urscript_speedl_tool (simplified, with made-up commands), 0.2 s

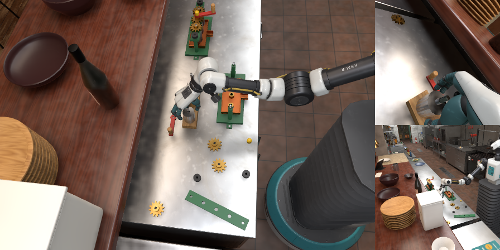R -104 1001 555, 0 100 0, -92 1 -40, 62, tips 15 9 124, 23 85 126, 6 86 125, -10 40 67, -21 39 60. Base. Camera 1078, -10 89 44, 99 11 0

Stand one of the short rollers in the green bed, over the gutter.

speedl(in_tool([0.000, 0.000, 0.000, 0.00, 0.00, 0.00]), a=5)
rq_move(111)
set_thumb([-0.002, 0.032, 0.000])
set_index([-0.004, -0.025, 0.000])
set_middle([0.000, -0.028, 0.000])
set_ring([0.000, 0.000, 0.000])
set_little([0.000, 0.000, 0.000])
set_base([0.000, 0.000, 0.00])
